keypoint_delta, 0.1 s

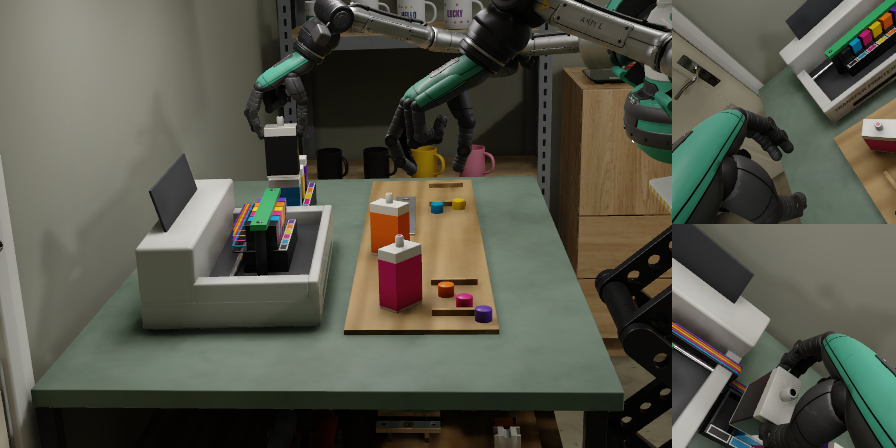R -113 329 1651, 1 100 -1, -100 1 3, 50, tips 15 12 124, 24 78 125, 6 77 125, -10 42 56, -22 42 51. L 110 280 1160, 0 100 0, 100 0 -9, 43, tips 15 -18 125, 24 -76 125, 6 -76 125, -10 -40 66, -21 -39 59. Base. Camera 528, -1 29 96, 100 4 0

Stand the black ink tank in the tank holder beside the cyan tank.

R497540496484500499514499501t501524496i499488498m500487497r500500500l501499501 L500500500496500501505500501t500500500i499500500m500499500r500500500l500500500 B500500500
